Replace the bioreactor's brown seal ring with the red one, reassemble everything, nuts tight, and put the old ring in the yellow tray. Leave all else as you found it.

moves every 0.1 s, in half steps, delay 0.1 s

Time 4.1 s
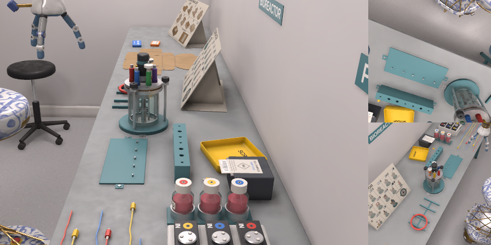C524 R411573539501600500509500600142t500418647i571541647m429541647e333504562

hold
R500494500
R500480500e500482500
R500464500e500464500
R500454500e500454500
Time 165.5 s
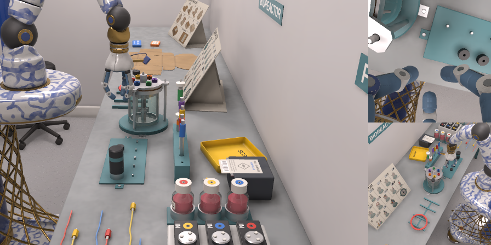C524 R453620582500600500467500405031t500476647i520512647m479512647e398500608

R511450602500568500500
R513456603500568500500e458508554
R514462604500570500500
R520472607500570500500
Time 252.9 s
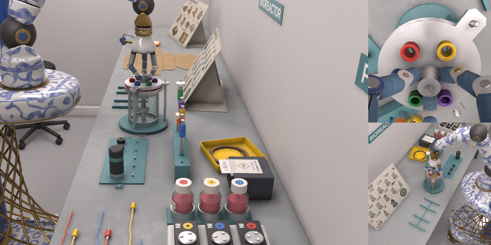C524 R468617613500600500586500551024t500480646i518510647m483510647e405503607

Ri504502500
Rt500498500m497502500
Ri501500500m499500500
hold
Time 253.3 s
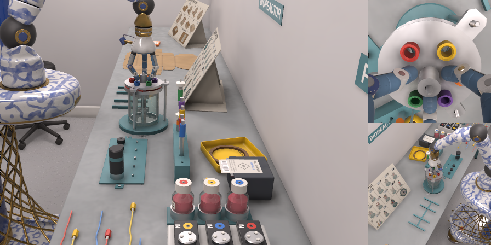C524 R468617613500600500586500551033t500476646i521512646m479512647e405503607

hold
R498472499498508499500m499500500
R498448492498516499500i500501500
R492440467500526500500
R487452443500536500500
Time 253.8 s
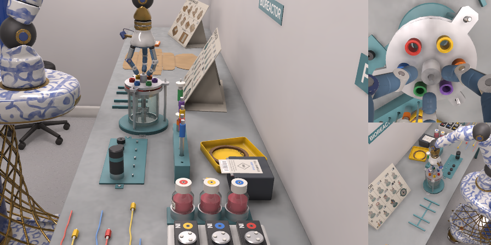C524 R468608610500600500591500541033t500476646i521513647m478512647e400500604

R484478425499540502500
R482502417499540502500
R482522417500538500500
R481530419500538500500
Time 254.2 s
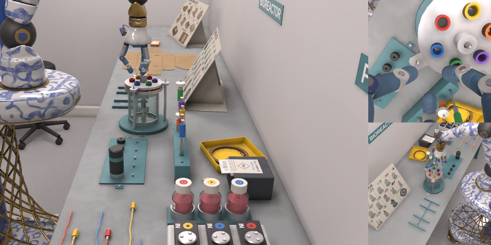C524 R464608593500600500599500513034t500476646i521513647m478512647e398498599

R483538420499538502500
R484542422499540502500
R484546422498540499500
R483548427498538499500
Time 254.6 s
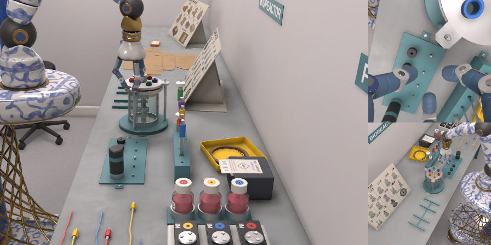C524 R461616576500600500599500484034t500476646i521513647m478512647e404500596

R482550429498538499500e545522492
R484552430500538500500
R486554431500538500500
R486556431498538499500
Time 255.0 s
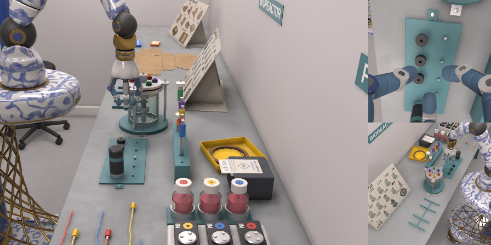C524 R458628561499600501590501457034t500476646i521513647m478512647e414505593

R485560435497540501500
R486562438497540501500
R487564443498538499500
R489566449499536497500
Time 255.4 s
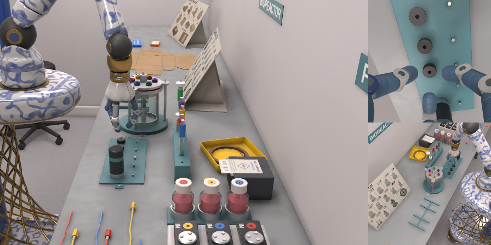C524 R455641547499600500574501433034t500476646i521513647m478512647e426513585

R491562464500530500500
R493552480500522500500
R498528492498512499500
R499508497
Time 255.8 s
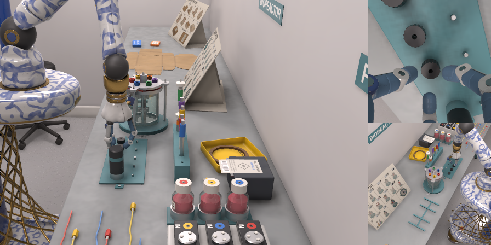C524 R454652542499600500561501421034t500476646i521513647m478512647e432520579

hold
hold
R502514501
R502530501
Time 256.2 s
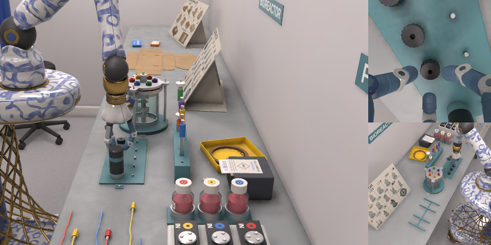C524 R454653542499600500561500421034t500476646i521513647m478512647e433521578

R502534501
R500530500e516522489
R499518502
R500506500
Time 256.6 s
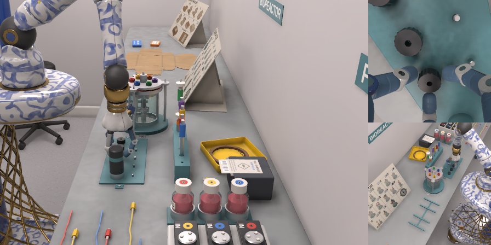C524 R454660542499600500561500421034t500476646i521513647m478512647e436525576

hold
hold
Rt500502500i498498500m503499500
Rt500504500i496497500m504498500
Rm504498500
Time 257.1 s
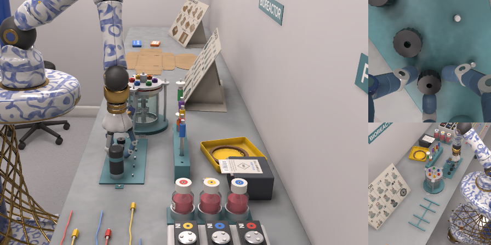C524 R454660542499600500561500421030t500477646i520512647m480512647e436525576

Rt500504500i496497500m504497500
Rt500504500i496498500m504497500
Rt500504500i495498500m505497500
Rt500502499i496498498m505498498
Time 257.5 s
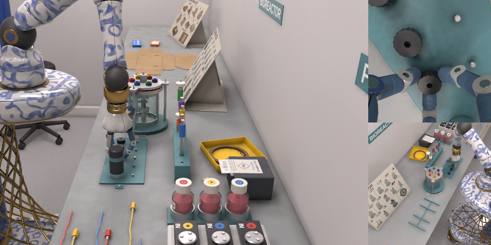C524 R454660542499600500561500421023t500481647i517510647m483510647e436525576

Rt500507496i490494494m511494494
Rt500512494i484490490m516491490
hold
hold
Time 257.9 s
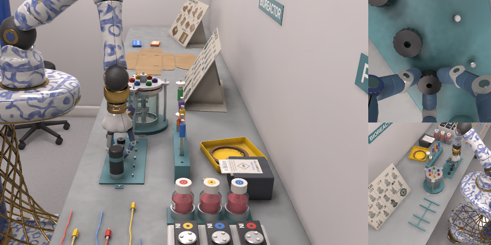C524 R454660542499600500561500421021t500481646i516508646m484509646e436525576

hold
R502474504500478500500i484492492
R505448510502450501500
R511430525502422501500
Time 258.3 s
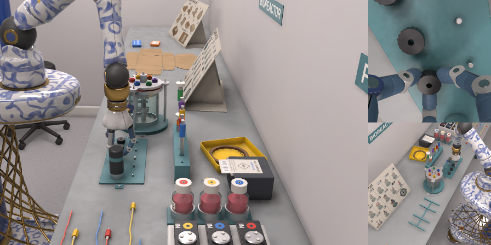C524 R455654543499600500574500433021t500481646i516509646m484509646e433521577

R517424541502402501500
R527426556500390500500
R531432565500388500500
R533440569502390501500e457466528
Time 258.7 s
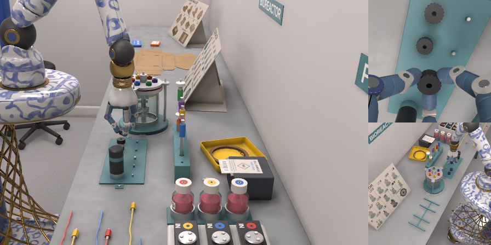C524 R460639554500600499600500503021t500481646i516509646m484509646e422510583

R534446572502390501500
R535450577502390501500
R537450578502390501500
R537454578502390501500
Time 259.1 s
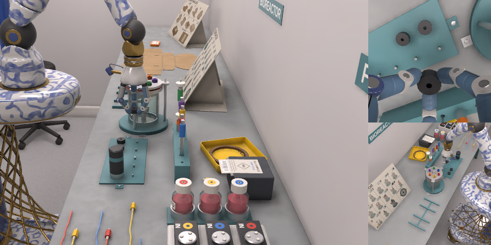C524 R467627570500600499566500575021t500481646i516509646m484509646e414505587

R537456578500390500500
R538458581500390500500
R537460583502390501500
R539462582502390501500e504502512
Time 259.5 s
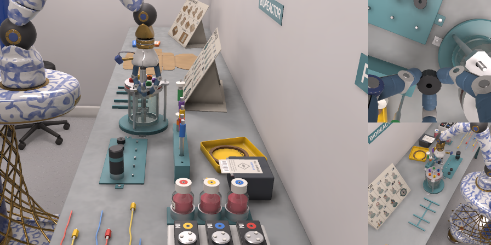C524 R475618588500600499490501599021t500481646i516509646m484509646e412503588

R539464582502390501500e509506512
R540466585502390501500e515510509
R538470584502390501500e519514507
R537480578502398501500e525516508
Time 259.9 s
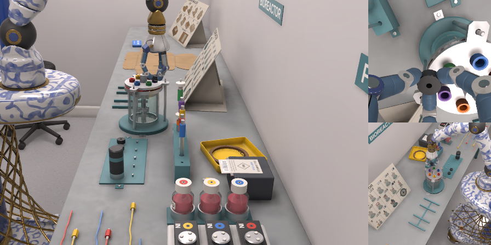C524 R483611606500600500421500561021t500481646i516509646m484509646e415505591

R532492568503412499500
R520510545503438499500
R508520519501462498500
R501516505501482498500t500512494i485491492
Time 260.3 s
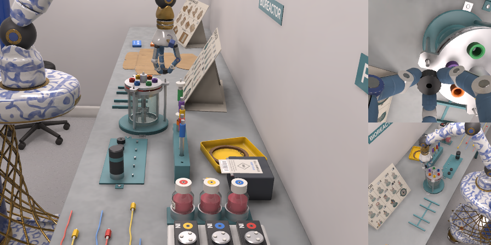C524 R487612616500600500401500516021t500481646i516509646m484509646e420509592

R500506500
hold
hold
R500500500500500500500
R500500496500492500500
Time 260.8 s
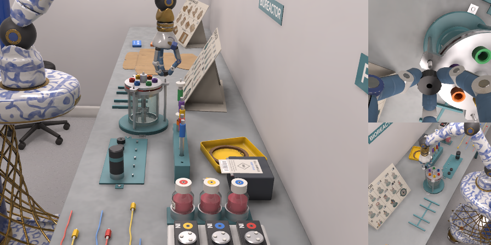C524 R487613616501600500401500514021t500481646i516509646m484509646e421509592

R502502492500482500500
R503504490500478500500
R503504490500476500500
R502506492500476500500
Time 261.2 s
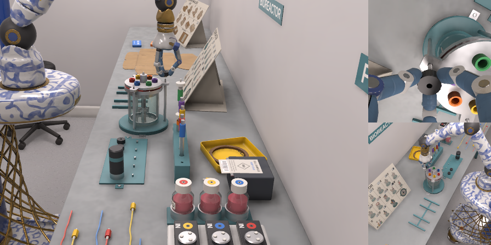C524 R488613615500600500400500501021t500481646i516509646m484509646e421510590

R500508496500476500500
R501510498500478500500
R501510498500480500500e509508482
R500510500500486500500m514491492e510508480
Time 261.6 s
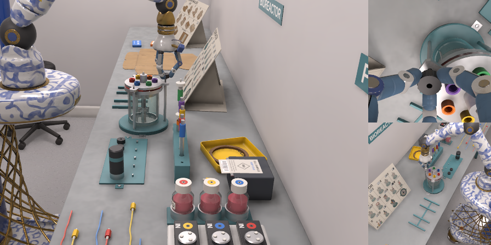C524 R488615614500600500401500484021t500481646i516509646m484509646e423511588

R498510499500492500500e508508486
hold
R500502500
hold
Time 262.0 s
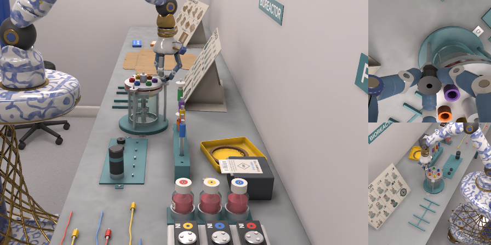C524 R488617613500600500402500479021t500482646i516509646m484509646e424512586

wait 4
R499502502
hold
hold
R499502502500526500500
R500502500500558500500
R500502500500590500500
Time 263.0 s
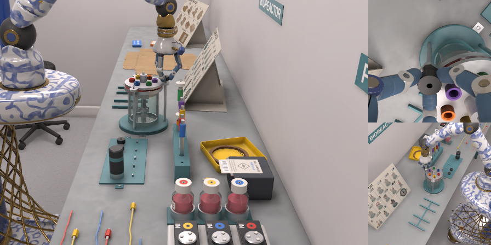C524 R488617613500600500400500498021t500481646i516508646m485509646e423511587

R500502500500610500500
R500502500500620500500
R500502500500624500500
R500502500498624499500
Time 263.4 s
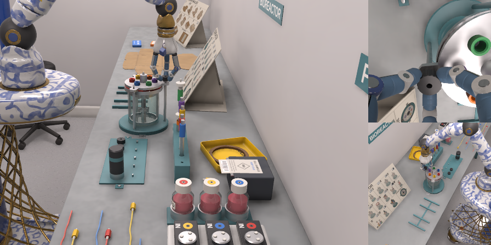C524 R488617614501600501432500573021t500481646i516508646m485509646e422511593

R500502500498622499500
R500502500500622500500
R500502500500624500500e495502536
R500502500500624500500
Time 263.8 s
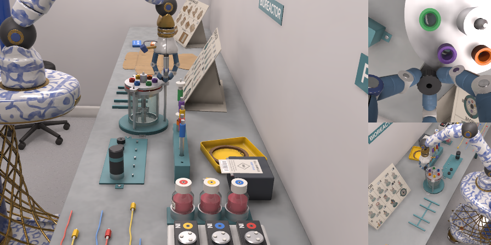C524 R488617614500600500514500599021t500481646i516508646m485509646e421511599

R499502502498622499500m513490493
R498502499500622500500
R498502499500622500500
R500502500500624500500
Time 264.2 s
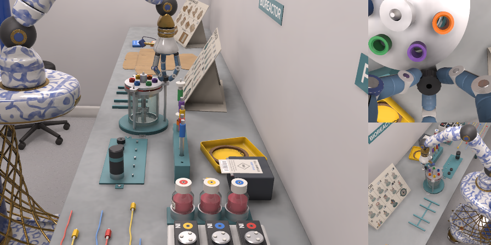C524 R488617614500600500586500551021t500481645i516509646m484508646e420511605

R499502502498624499500
R497502501498622499500
R497502501500622500500e496510537
R498502499500622500500
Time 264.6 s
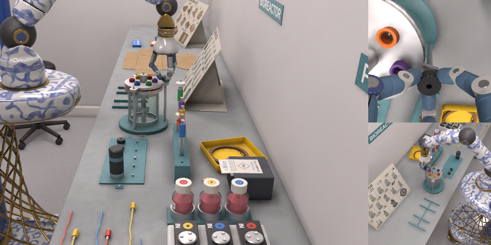C524 R488617614500600500594500465021t500482645i516509646m484509646e418513612

R500502500500622500500
R499502502500622500500
R499502502498622499500
R499502502498624499500
